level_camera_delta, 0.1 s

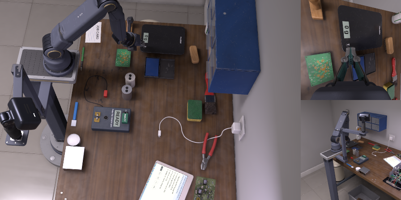R 3 1600 1086, 42 81 41, 91 -41 -11, 0. Camera 1680, 3 90 44, 100 -3 0

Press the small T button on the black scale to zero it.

R501503503499498499501
